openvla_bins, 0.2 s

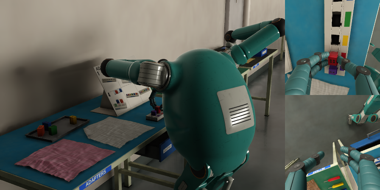R 509 -106 2147, 2 96 27, -80 18 -57, 40, tips 0 -29 145, 12 28 146, -12 28 146. L 85 62 2022, -11 93 35, 84 27 -46, 18, tips 0 19 145, 12 -16 146, -12 -16 146. Base. Camera 1481, -2 -96 -28

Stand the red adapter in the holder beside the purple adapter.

128 128 128 128 128 128 81 128 128 128 128 128 128 128 128 128 128 134 129 128 128 128 6 128 128 128 128 128 128 128 128 128 128 128 128
